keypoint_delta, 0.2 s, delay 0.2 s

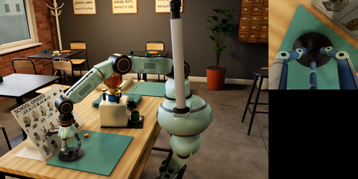R -352 702 1100, 0 100 0, 25 -1 97, 42, tips 0 -29 146, 25 14 146, -25 14 147. Base. Camera 738, -1 33 94, 100 3 0

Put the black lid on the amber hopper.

R500500500503500511497500489t500507500i494497500m506497500
